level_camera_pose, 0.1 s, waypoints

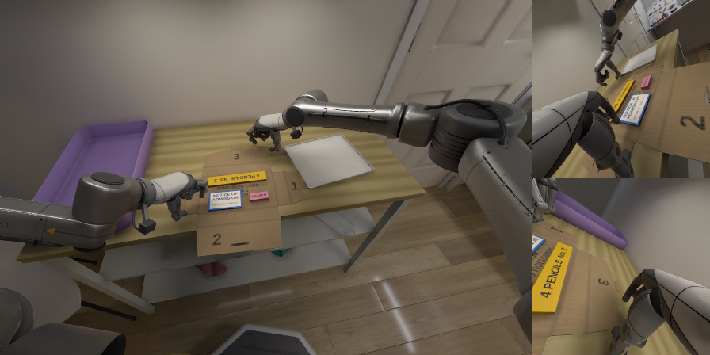R -11 500 587, -16 99 7, -90 -17 39, 31, tips 14 18 124, 16 83 124, 7 47 81, -11 43 72. L -198 500 342, 10 98 14, -57 17 -80, 31, tips 14 -18 123, 17 -83 124, 7 -47 80, -11 -44 71. Base. Head 7 48. Camera 528, 0 75 66, 100 0 0
R497625397484599507410483539031t500500500i500500500m500500500r500500500 L450625336510598514443517420031t500500500i500500500m500500500r500500500 B500500500 E500500

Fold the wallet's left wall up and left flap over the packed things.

R497625397485599507410483539032t500500501m500500499r500501500 Lm501500500r499500500 E496497
